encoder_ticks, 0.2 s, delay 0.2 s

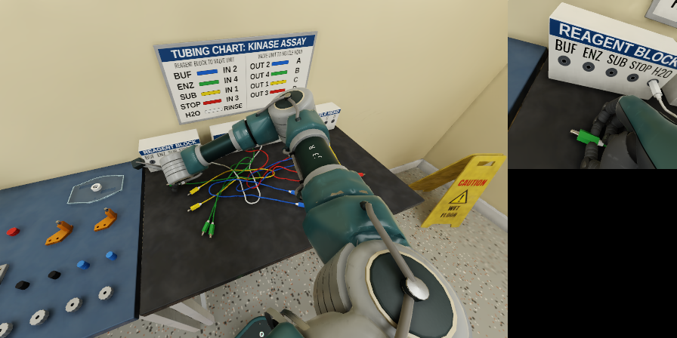R joints 92 39 -115 98 -134 60 -58, 623 -119 -6, 14 29 -95, 80 -59 -6, 0, tips 18 36 105, 20 58 106, 7 44 71, -10 40 62, -21 39 56. Torso joints 662. Base. Head -41 46. Camera 115 -56 534, 53 -45 -72, -65 -76 0
3097,2489,734,3168,526,2734,1392,0,18,36,105,20,58,106,7,44,71,-10,40,62,-21,39,56,662,0,0,2048,1587,2572

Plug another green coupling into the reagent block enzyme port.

3100,2491,736,3169,532,2735,1388,0,20,53,95,22,42,97,7,44,66,-10,41,58,-21,40,53,662,0,0,2048,1587,2572
